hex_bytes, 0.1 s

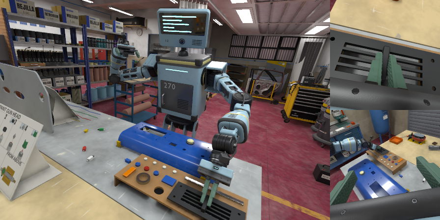R -221 27 1066, 38 29 -88, -91 -5 -41, 110. L 170 446 410, -37 68 -64, -87 0 50, 12. Base. Camera 479, 3 33 94, 100 -8 0

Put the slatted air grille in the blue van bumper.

80080080080080080000087A82B758800800800FFF800800800
